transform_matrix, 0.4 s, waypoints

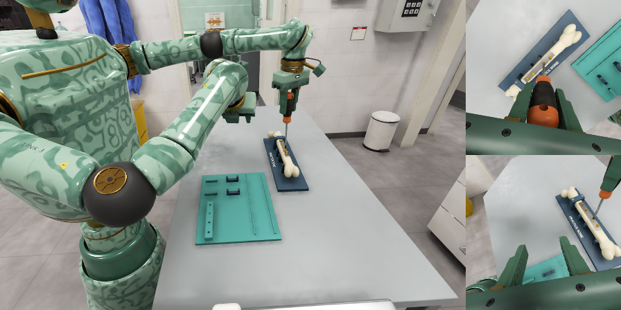R 477 118 1070, 1 71 -71, 100 -1 1, 50. L 624 227 1062, 0 2 -100, -74 -68 -1, 33. Base. Camera 572 -495 1345, -15 82 -54, 99 16 -3
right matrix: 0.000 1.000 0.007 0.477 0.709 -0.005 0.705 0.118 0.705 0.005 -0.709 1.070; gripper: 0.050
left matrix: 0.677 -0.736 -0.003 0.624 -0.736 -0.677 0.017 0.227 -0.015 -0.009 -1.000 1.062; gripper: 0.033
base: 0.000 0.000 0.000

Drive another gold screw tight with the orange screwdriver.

right matrix: 0.000 1.000 0.007 0.477 0.709 -0.005 0.705 0.119 0.705 0.005 -0.709 1.070
left matrix: -0.230 -0.973 0.024 0.629 -0.972 0.231 0.031 0.229 -0.036 -0.016 -0.999 1.062; gripper: 0.000
